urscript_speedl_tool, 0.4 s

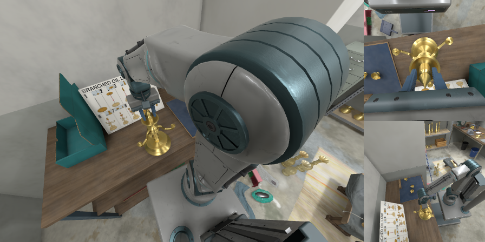R -145 410 351, 0 100 1, -88 0 -48, 35. Base. Head -25 52. Camera 678, 0 79 62, 100 0 0

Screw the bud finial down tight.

speedl(in_tool([0.000, 0.001, -0.001, 0.00, 0.00, -1.95]), a=5)
rq_move(173)
set_base([0.000, 0.000, 0.000])
set_head([0.00, 0.00])
